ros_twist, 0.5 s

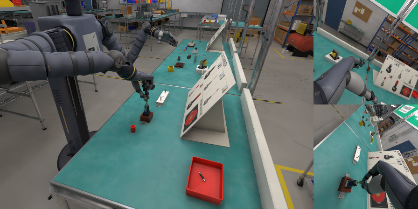R 473 -211 916, 33 -3 -94, 34 94 9, 0, tips 15 38 124, 16 54 126, 6 44 66, -10 41 58, -22 41 53. L 473 307 1046, 40 -83 -40, -91 -42 -2, 96, tips 15 12 123, 21 -106 124, 4 -106 125, -13 -107 122, -28 -104 102. Base. Camera 654 -863 1284, -17 84 -51, 98 22 3

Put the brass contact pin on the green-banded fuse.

right_twist: {linear: {x: 0.001, y: 0.000, z: -0.007}, angular: {x: 0.00, y: 0.00, z: 0.00}}
right_gripper: {position: 0.000}
right_thumb: {thumb_x: 0.000, thumb_y: 0.000, thumb_z: 0.000}
right_index: {index_x: 0.000, index_y: 0.000, index_z: 0.000}
right_middle: {middle_x: 0.000, middle_y: 0.000, middle_z: 0.000}
right_ring: {ring_x: 0.000, ring_y: 0.000, ring_z: 0.000}
right_little: {little_x: 0.000, little_y: 0.000, little_z: 0.000}
left_twist: {linear: {x: 0.000, y: 0.000, z: 0.000}, angular: {x: 0.00, y: 0.00, z: 0.00}}
left_gripper: {position: 0.096}
left_thumb: {thumb_x: 0.000, thumb_y: 0.000, thumb_z: 0.000}
left_index: {index_x: 0.000, index_y: 0.000, index_z: 0.000}
left_middle: {middle_x: 0.000, middle_y: 0.000, middle_z: 0.000}
left_ring: {ring_x: 0.000, ring_y: 0.000, ring_z: 0.000}
left_little: {little_x: 0.000, little_y: 0.000, little_z: 0.000}
cmd_vel: {linear: {x: 0.000, y: 0.000}, angular: {z: 0.000}}
